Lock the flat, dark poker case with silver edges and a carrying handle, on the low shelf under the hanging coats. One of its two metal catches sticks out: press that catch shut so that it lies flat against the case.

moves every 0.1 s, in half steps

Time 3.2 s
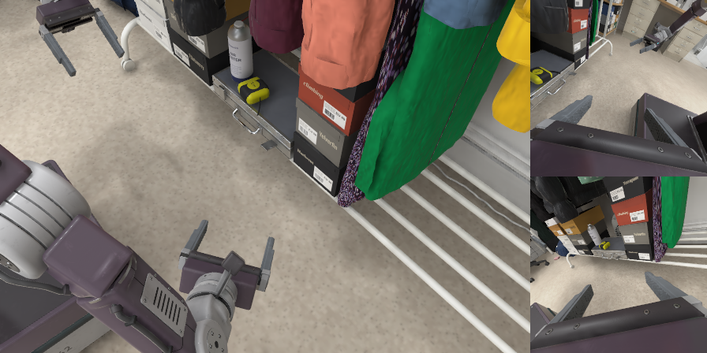C553 R482673351514547587597513477110e437591309 L400661453553556436430486430110e354567469

R500498500 L500498500
R500502500e500502500 L498502500
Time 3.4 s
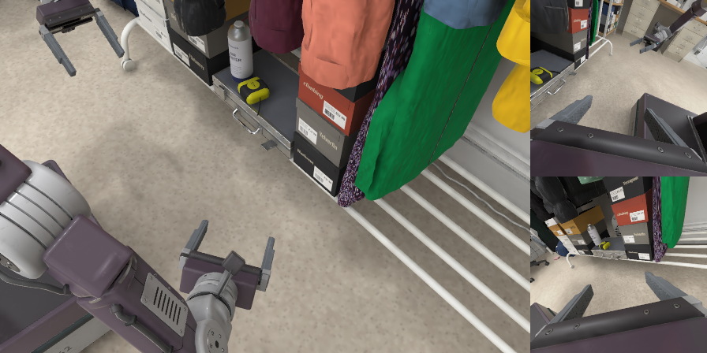C553 R482673351514548587597513477110e437591309 L400661454553556436430486430110e354567469

R498510500e500510500 L498510500e500510500
R498518500e500520500 L500520500e500520500
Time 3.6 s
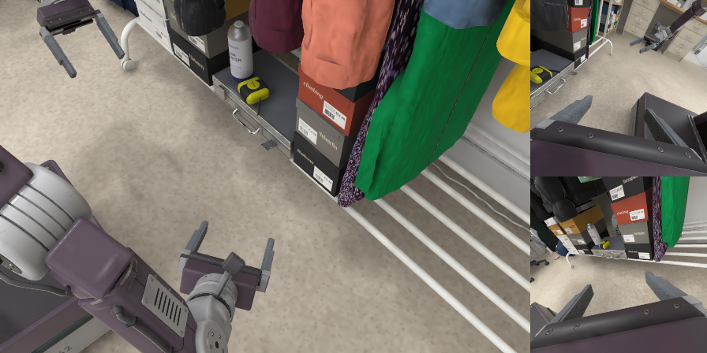C553 R481675351514548587597513477110e437592309 L400663454553556436430486430110e353568469

R500528498e500530500 L500528500e500530500
R500538498e493548504 L500538498e500540500
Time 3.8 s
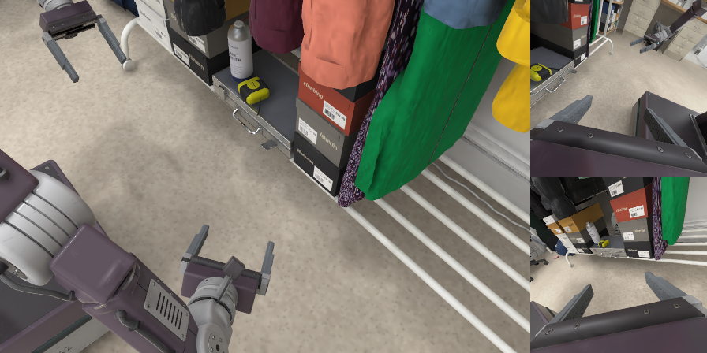C553 R482678351514548587597513477110e437595309 L400666453553556436430486430110e354571469

R500548500e478566511 L498548500e500550498
R500552500e478568511 L498552500e497556496
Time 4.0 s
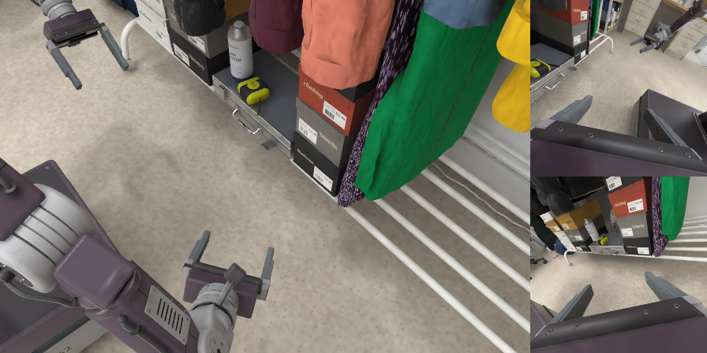C553 R481684351514548587597513477110e434602310 L400672454553556436430486430110e353577468

R500550500e489556504 L500548500e500552498
R500546500e496548501 L500546500e500546498
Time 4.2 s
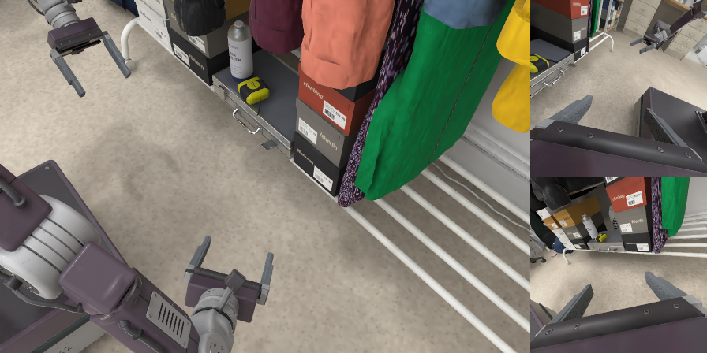C553 R481690351514548587596513477110e433609311 L400677453553556436430486430110e353583468

R502544498e500544500 L500542500e500544500
R502542498e502542500 L500542500e500542500
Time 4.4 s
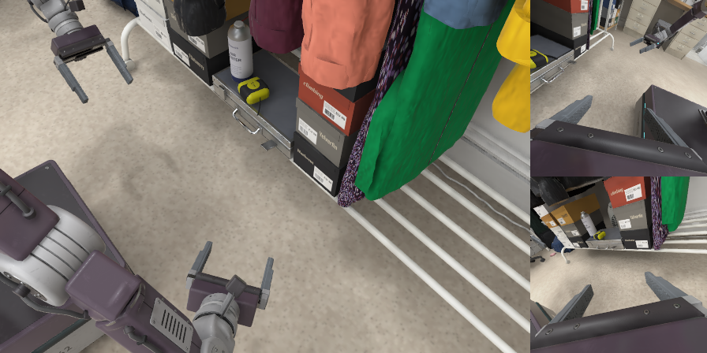C553 R481694351514548587596513477110e433614311 L400682453553556436430486430110e353588468

R502546500e498544500 L500544500e500546500
R500546500e498546500 L498546500e500546498
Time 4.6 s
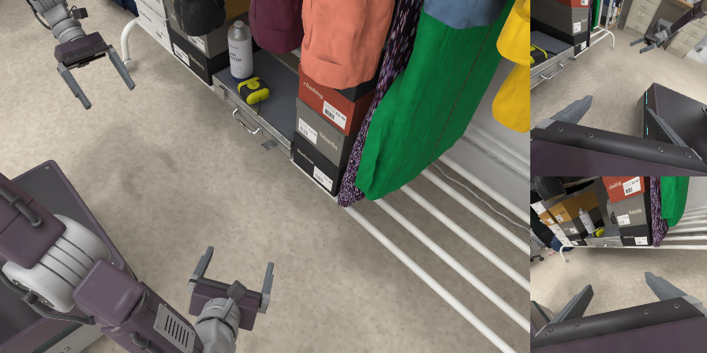C553 R481700351514548587596513477110e433619311 L400687453553556436430486430110e353593468

R500544500e500544500 L498544500e500544500
R500544498e502542500 L500542500e500542500
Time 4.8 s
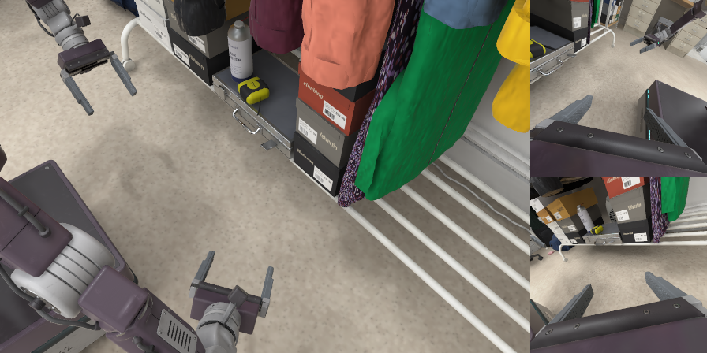C553 R481704351514548587596513477110e433624311 L400692454553556436430486430110e353598468

R500546500e498546500 L500544500e500546500
R502544500e500544500 L500544500e500546500
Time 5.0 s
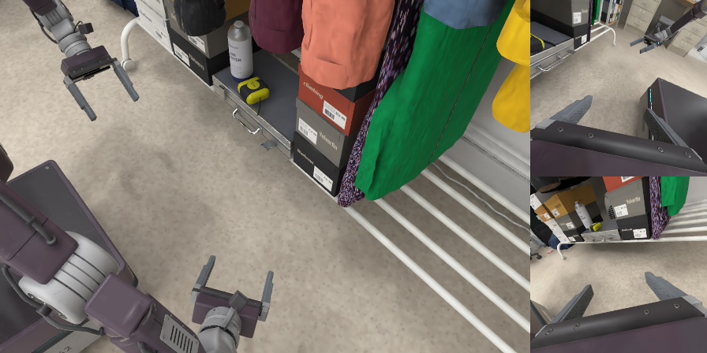C553 R481708351514548587596513477110e433629311 L400696454553556436430486430110e353603468

R502544500e500544500 L498544500e500544500
R500544498e500544500 L498542500e500544500
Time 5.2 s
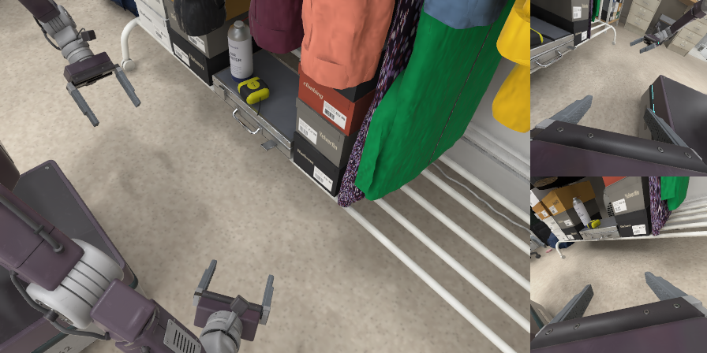C553 R481714351514548587596513477110e433634311 L400702454553556436430486430110e353607468

R500544498e500544500 L500544500e500544500
R500544500e500544500 L500544500e500546500
